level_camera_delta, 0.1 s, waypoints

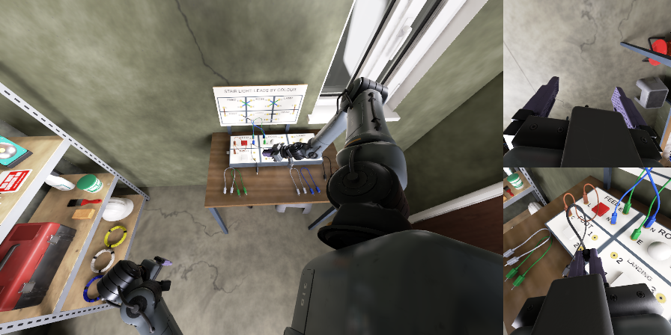R 79 753 583, -69 60 41, 51 0 86, 12. L -333 717 -8, 0 100 0, 36 0 93, 94. Base. Head -69 57. Camera 1668, 0 84 54, 100 0 0

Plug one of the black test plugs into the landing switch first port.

R520527507501513501488 L501500500500500500500 B500500500 E504501
